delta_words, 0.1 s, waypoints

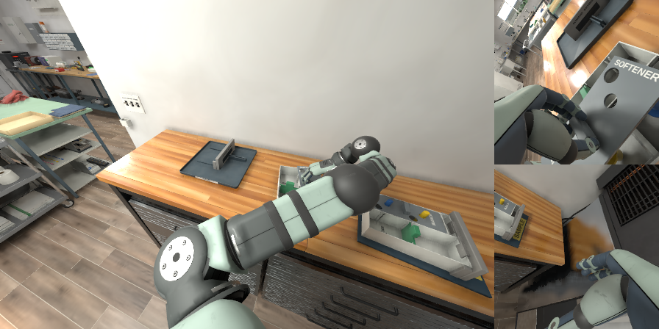R 481 129 -139, -1 100 1, 87 0 50, 81, tips 13 -10 103, 18 89 104, 3 90 105, -11 90 102. L 246 446 430, -1 100 1, 98 1 -20, 29, tips 12 -19 104, 18 -55 105, 3 -65 106, -10 -55 102. Base. Head 60 40. Camera 1585, 0 64 77, 100 0 0

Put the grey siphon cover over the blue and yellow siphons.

R right 0 tipaway 0t500500500 L right 3 down 5 near 4 cw 1 close 14t500481495i500504498m501516495r500500500 B500500500 E499500
